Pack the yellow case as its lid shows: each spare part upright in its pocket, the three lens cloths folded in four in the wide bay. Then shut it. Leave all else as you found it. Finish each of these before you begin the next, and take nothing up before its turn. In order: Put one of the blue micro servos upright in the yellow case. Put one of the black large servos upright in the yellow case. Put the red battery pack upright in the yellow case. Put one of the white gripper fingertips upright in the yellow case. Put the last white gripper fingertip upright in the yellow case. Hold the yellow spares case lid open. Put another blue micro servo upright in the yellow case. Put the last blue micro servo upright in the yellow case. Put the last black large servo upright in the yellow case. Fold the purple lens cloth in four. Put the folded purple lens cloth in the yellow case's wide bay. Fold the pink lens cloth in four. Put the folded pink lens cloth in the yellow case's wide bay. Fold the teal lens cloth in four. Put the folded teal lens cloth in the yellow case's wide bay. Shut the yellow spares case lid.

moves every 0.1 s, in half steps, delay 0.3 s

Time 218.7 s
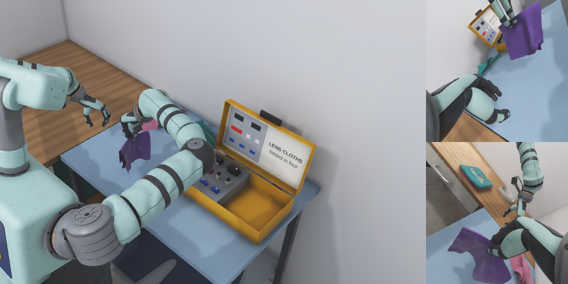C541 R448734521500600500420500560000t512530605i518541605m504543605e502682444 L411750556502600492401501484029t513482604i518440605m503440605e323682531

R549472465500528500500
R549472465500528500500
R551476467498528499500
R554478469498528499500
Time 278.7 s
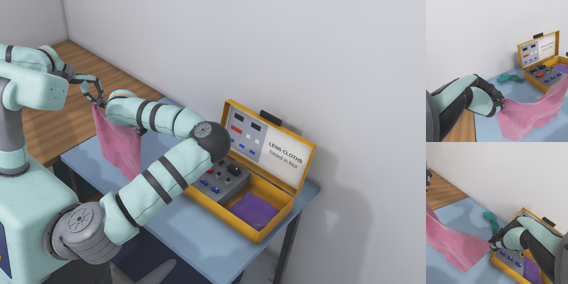C541 R457711502480597517565500576000t511541604i519541605m504539605e506656428 L420711535538587468435500424000t512465603i519456605m504457603e314669522

hold
hold
hold
hold
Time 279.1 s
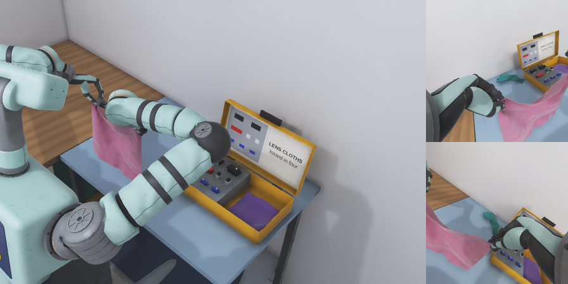C541 R457711502480597517565500576000t511541604i519541605m504539605e506656428 L420711535538587468435500424000t512465603i519456605m504457603e314669522

hold
hold
hold
hold
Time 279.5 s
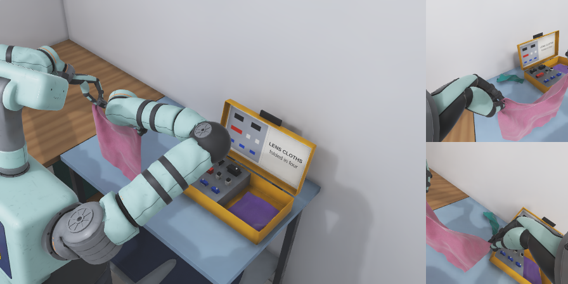C541 R457711502480597517565500576000t511541604i519541605m504539605e506656428 L420711535538587468435500424000t512465603i519456605m504457603e314669522

hold
hold
hold
hold
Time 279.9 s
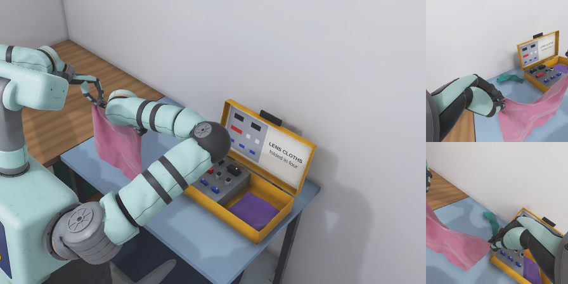C541 R457711502480597517565500576000t511541604i519541605m504539605e506656428 L420711535538587468435500424000t512465603i519456605m504457603e314669522

hold
hold
hold
hold
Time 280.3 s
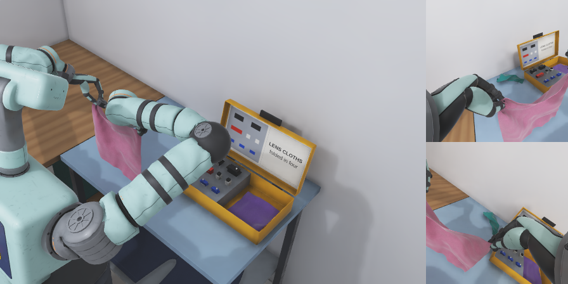C541 R457711502480597517565500576000t511541604i519541605m504539605e506656428 L420711535538587468435500424000t512465603i519456605m504457603e314669522

R501498493 L498498499
R500500490 L495500496
R497500487 L493500496
R496500486 L490502497
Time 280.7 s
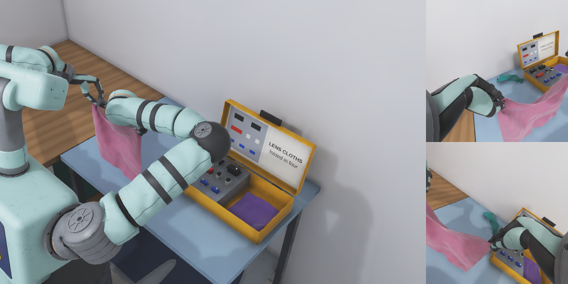C541 R457711502480597517565500576000t511541604i519541605m504539605e507656428 L420711535538587468435500424000t512465603i519456605m504457603e314669522

R497500485 L490504497
R497500485 L490504497
R497500487 L491502498
R498500490 L494500498
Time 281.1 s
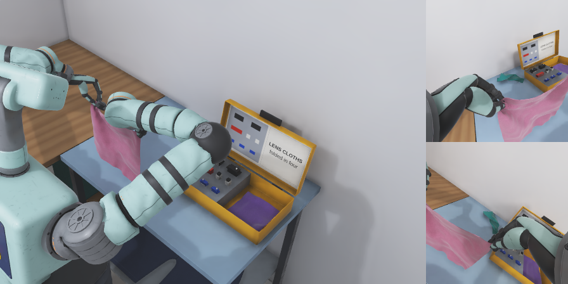C541 R456712500480597517565500576000t511541604i519541605m504539605e507655427 L418712535538587468435500424000t512465603i519456605m504457603e313668520

hold
L498498496
hold
hold
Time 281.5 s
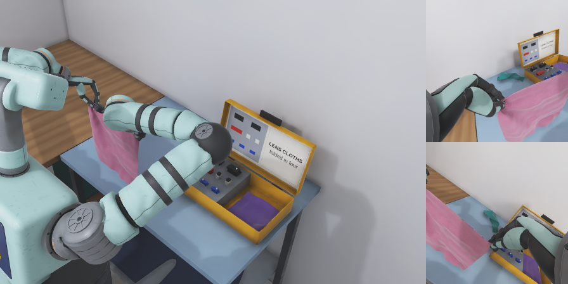C541 R456712498480597517565500576000t511541604i519541605m504539605e507655427 L416713535538587468435500424000t512464603i519456605m504457603e312667519

hold
hold
hold
hold
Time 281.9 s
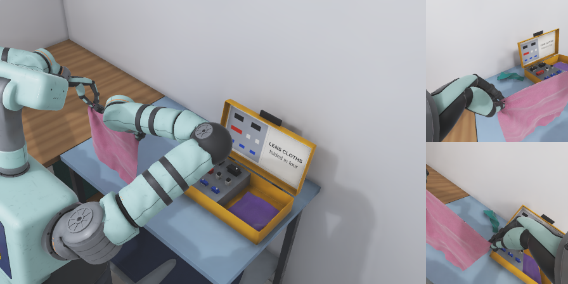C541 R456712498480597517565500576000t511541604i519541605m504539605e507655427 L416713535538587468435500424000t512464603i519456605m504457603e312667519

hold
hold
hold
hold
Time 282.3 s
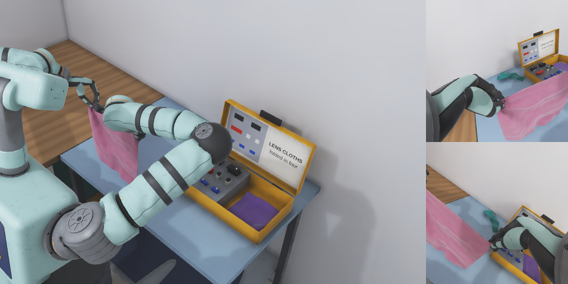C541 R456712498480597517565500576000t511541604i519541605m504539605e507655427 L416713535538587468435500424000t512464603i519456605m504457603e312667519

hold
hold
hold
hold
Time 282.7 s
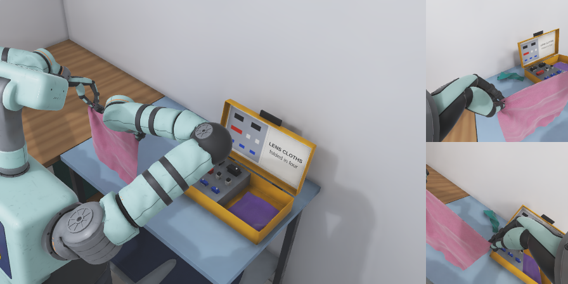C541 R456712498480597517565500576000t511541604i519541605m504539605e507655427 L416713535538587468435500424000t512464603i519456605m504457603e312667519

R498496493497500503500 L498496493496502502500
R495496491496500505500 L496496489495504503500
R493496486495498503500 L491496485495504506500
R490496484493496505500 L488494480494506508500
R487496479491498508500 L485494475490508510500
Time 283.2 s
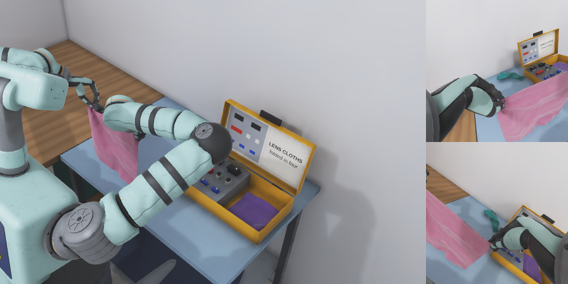C541 R455712497479596516565502576000t511541604i519541605m504539605e507655427 L416713534537586465434498425000t512464603i519456605m504457603e311667519

R483496476488498511500 L483494470485510511500
R480496474487496513500 L480496468484512513500
R478496469484494513500 L477496465483512514500
R477496468484494513500 L476494463482514516500
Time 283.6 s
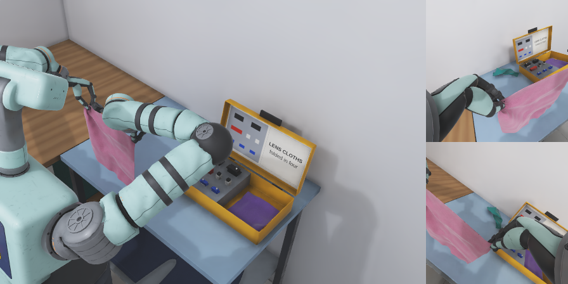C541 R452712493473596508563511577000t511541604i519541605m504539605e507654426 L412713529528586457430487429000t512464603i519456605m504457603e311666517

R477496468484494513500 L476494463482514516500
R477504468484494513500 L476504463482514516500
R475512467484494513500 L474512463482514516500
R475516467483494514500 L472518464482514516500
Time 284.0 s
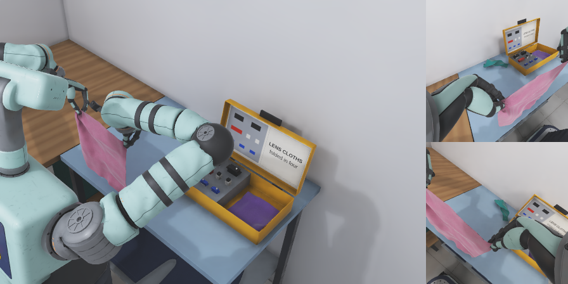C541 R447712486464593496558526577000t511541604i519541605m504539605e508654424 L407712521514581443426470439000t512464603i519456605m504457603e310666517

R474518468484494513500 L472522464483514514500
R480524474488496511500 L479530472487510513500
R485532480494498508500 L485538480492506509500
R493542489499500502500 L495546491499502502500
